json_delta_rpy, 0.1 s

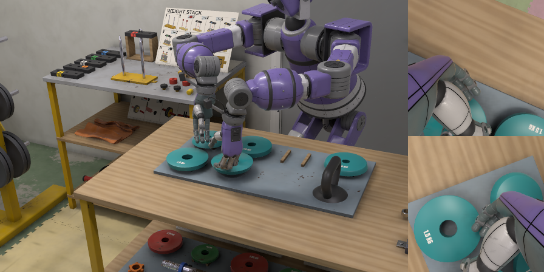R 581 6 99, 49 54 -69, -34 -61 -72, 46, tips 15 16 124, 21 77 125, 4 77 126, -12 78 121. L 637 134 99, -7 -73 -68, -22 -66 72, 46, tips 15 -16 124, 21 -77 125, 4 -77 125, -12 -78 121. Base. Camera 1576 1154 831, -60 -68 -43, -74 68 -4

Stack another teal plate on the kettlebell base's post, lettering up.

{"right": {"position": {"x": 8.9, "y": -16.7, "z": -4.4}, "rotation": {"roll": -0.4, "pitch": -0.2, "yaw": 0.6}}, "left": {"position": {"x": 8.5, "y": -18.8, "z": -5.2}, "rotation": {"roll": 0.1, "pitch": -0.6, "yaw": 0.4}}}
